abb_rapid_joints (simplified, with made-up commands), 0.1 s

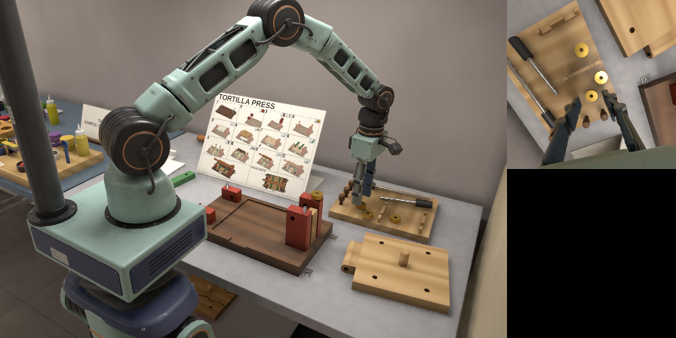R joints 26 53 -4 76 5 51 -115, 557 -291 920, 0 0 -100, -99 12 0, 51. Torso joints 430. Base. Camera -441 -556 1500, 75 47 -45, 53 -85 0
MoveAbsJ [26.3,53.1,-4.3,76.1,4.6,50.9,-114.9], v10, fine, tool0;
g_MoveTo 50.6;
Set_torso [430.2];
Set_base [0.0,0.0,0.0];

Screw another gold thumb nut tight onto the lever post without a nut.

MoveAbsJ [26.6,55.0,-4.0,76.0,4.5,48.9,-114.9], v150, fine, tool0;
